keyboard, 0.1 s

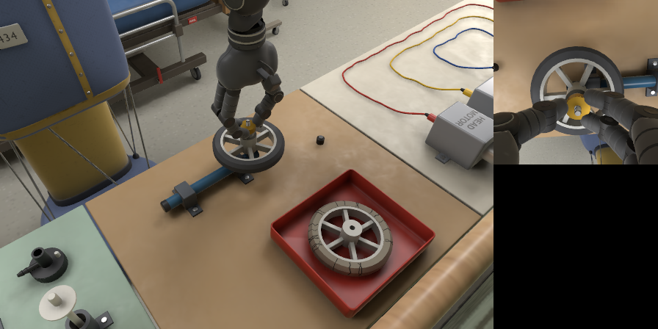R -7 501 549, 0 100 1, -87 0 -49, 16, tips 0 -20 175, 15 19 177, -15 17 176. Camera 1384, -2 75 66, 100 2 0

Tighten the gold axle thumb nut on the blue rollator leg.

> s1 e11 x15
